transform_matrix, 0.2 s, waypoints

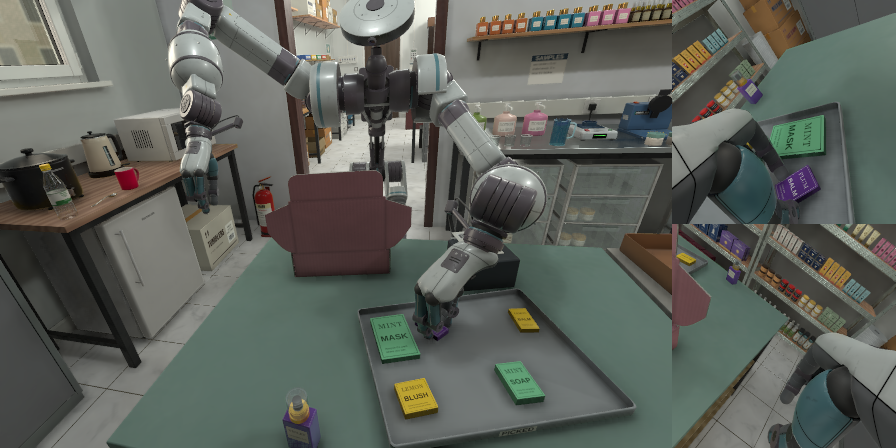R 657 -450 170, 0 0 -100, 100 0 0, 16, tips 21 33 153, 23 83 155, 9 54 93. L 936 101 24, 1 -1 -100, -66 75 -1, 14, tips 22 -33 153, 23 -81 154, 9 -54 80. Base. Camera 1409 -10 479, -89 -12 -45, -10 99 -7
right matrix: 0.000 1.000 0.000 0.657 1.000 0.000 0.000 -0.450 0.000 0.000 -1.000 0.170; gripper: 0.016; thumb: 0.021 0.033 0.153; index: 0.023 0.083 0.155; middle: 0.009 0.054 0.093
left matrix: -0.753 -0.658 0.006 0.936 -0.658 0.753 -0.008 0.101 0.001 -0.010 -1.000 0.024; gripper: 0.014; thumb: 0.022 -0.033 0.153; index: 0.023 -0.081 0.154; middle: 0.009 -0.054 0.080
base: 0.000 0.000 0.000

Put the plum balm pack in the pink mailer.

right matrix: 0.001 1.000 0.000 0.657 1.000 -0.001 0.000 -0.450 0.000 0.000 -1.000 0.170; index: 0.022 0.084 0.155; middle: 0.009 0.055 0.093
left matrix: -0.753 -0.658 0.006 0.935 -0.658 0.753 -0.008 0.101 0.001 -0.010 -1.000 0.037; gripper: 0.000; thumb: 0.023 -0.042 0.151; index: 0.024 -0.073 0.152; middle: 0.009 -0.056 0.078
